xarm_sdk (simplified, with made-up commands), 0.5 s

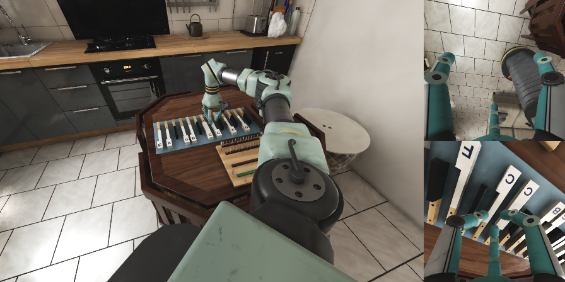R 450 -636 808, 0 0 -100, 62 79 0, 26, tips 0 -21 147, 18 10 147, -18 10 147. L 524 136 1081, 0 0 -100, 0 -100 0, 142, tips 0 82 147, 71 -41 147, -71 -41 147. Base. Head -56 43. Camera 72 -71 1296, 41 -61 -68, -83 -56 0
right.set_servo_cartesian([450.1, -636.1, 807.7, -180.0, 0.1, 141.8])
right.set_gripper_position(154)
right.move_thumb(0.0, -20.9, 146.8)
right.move_index(18.0, 10.5, 146.6)
right.move_middle(-18.0, 10.5, 146.6)
left.set_servo_cartesian([523.7, 136.3, 1080.8, -180.0, 0.1, 0.0])
left.set_gripper_position(850)
left.move_thumb(0.0, 82.0, 146.6)
left.move_index(71.1, -41.1, 146.5)
left.move_middle(-71.1, -41.1, 146.5)
base.move(0.0, 0.0, 0.0)
head.move(-56.0, 42.9)

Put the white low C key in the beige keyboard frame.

right.set_servo_cartesian([447.7, -634.2, 792.4, -180.0, 0.0, 141.3])
right.move_thumb(0.0, -21.0, 146.8)
right.move_index(18.4, 10.4, 147.1)
right.move_middle(-18.4, 10.3, 147.1)
left.set_servo_cartesian([523.5, 136.2, 1080.9, -180.0, 0.1, 0.0])
base.move(-0.2, -0.1, 0.0)
